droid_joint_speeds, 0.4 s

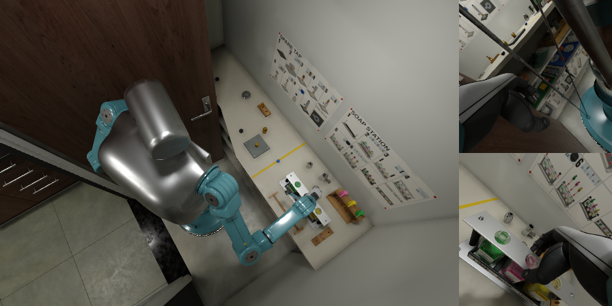R joints -27 34 34 109 39 -60 6, 308 -538 981, 2 0 -100, 94 -35 2, 41, tips 15 19 124, 24 75 125, 7 75 125. L joints -42 14 -9 105 41 -29 -53, 144 173 795, 3 -3 -100, -76 65 -4, 45, tips 15 -17 124, 24 -76 125, 7 -77 125. Torso joints 482. Base. Camera -69 -372 2169, 26 22 -94, 60 -80 -2

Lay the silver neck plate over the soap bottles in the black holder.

[0.01, -0.01, -0.02, -0.04, -0.01, 0.04, -0.02, 0.59, -0.007, -0.053, 0.011, 0.004, 0.025, 0.005, 0.002, 0.025, 0.008, 0.00, 0.00, 0.00, 0.00, 0.00, 0.00, 0.00, 0.53, 0.000, 0.000, 0.000, 0.000, 0.000, 0.000, 0.000, 0.000, 0.000, 0.000, 0.000, 0.000, 0.000]
